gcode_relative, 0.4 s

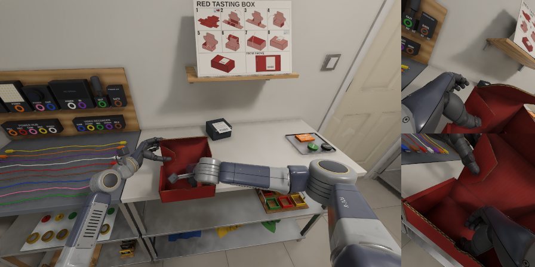R 536 -24 837, 1 8 -100, 99 16 2, 26, tips 15 26 123, 21 67 125, 4 67 124, -12 70 122, -27 72 109. L 621 73 967, 30 -89 -34, -95 -25 -18, 82, tips 15 3 124, 21 -94 125, 4 -94 125, -13 -94 122, -27 -94 107. Base. Head -7 36. Camera 116 -11 1397, 81 -10 -58, -12 -99 0

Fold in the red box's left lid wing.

T1 G91 G1 X0.4 Y-0.3 Z-0.2 A0.0 B0.0 C0.0 S22.0
T1 M100 (thumb) 0.2 -1.0 0.1
T1 M100 (index) -0.1 0.0 0.2
T2 G91 G1 X3.6 Y-4.5 Z0.0 A-0.3 B0.0 C-0.2 S81.3
T2 M100 (thumb) 1.1 -0.8 -0.3
